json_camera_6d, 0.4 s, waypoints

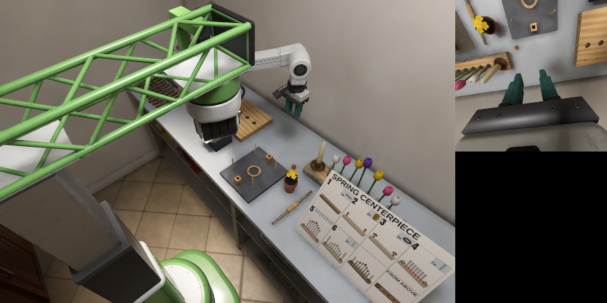R 269 -160 1123, 8 65 76, -62 -57 55, 35. Base. Camera 1057, -8 -65 -76
{"arm": {"position": [0.269, -0.160, 1.123], "rotation": [-0.783, 0.513, -0.351, -0.616, -0.566, 0.548], "gripper": 0.035}, "base": [0.000, 0.000, 0.000]}

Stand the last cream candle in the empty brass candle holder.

{"arm": {"position": [0.159, -0.226, 1.205], "rotation": [-0.783, 0.512, -0.354, -0.617, -0.568, 0.545], "gripper": 0.035}, "base": [0.000, 0.000, 0.000]}
